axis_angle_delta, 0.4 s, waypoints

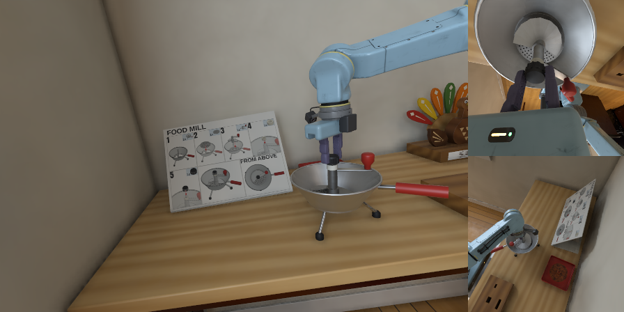R 459 303 167, 1 1 -100, 46 -89 0, 32. Camera -30 531 338, 96 3 -26, -2 -99 -17

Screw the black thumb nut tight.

position: -0.1 -0.1 -0.1; rotation: 0.00 0.00 -1.00 6.0; gripper: 2.0
